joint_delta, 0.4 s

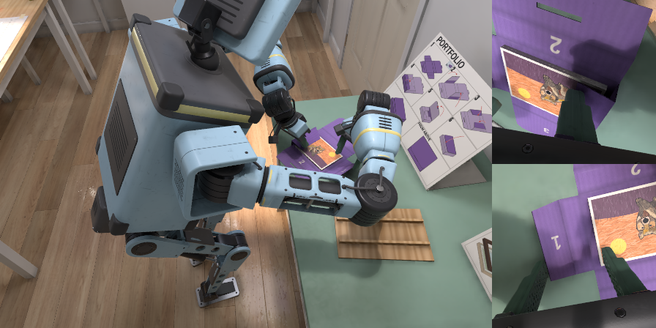R joints 107 32 -79 93 87 -101 48, 502 -160 49, -21 -2 -98, -21 98 2, 66. L joints 117 13 -104 121 51 -80 129, 418 -33 29, 42 -17 -89, -19 94 -27, 0. Torso joints 329. Base. Camera -15 -711 918, 19 60 -78, 92 -38 -6

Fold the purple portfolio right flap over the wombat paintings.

R514490493501514503513499 L508497487496504512505501 T499 B500500500
